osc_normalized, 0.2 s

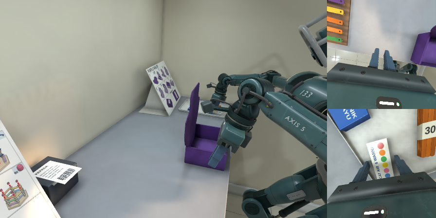R 456 -397 21, 19 -6 -98, -25 -97 0, 70. L 377 381 162, 32 0 -95, 0 -100 0, 15. Base. Camera 359 895 480, 29 -89 -35, -94 -33 5

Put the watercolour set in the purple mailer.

[0.001, 0.000, -0.002, 0.000, 0.000, 0.000, 0.26, 0.000, 0.000, 0.000, 0.000, 0.000, 0.000, 0.72, 0.000, 0.000, 0.000]
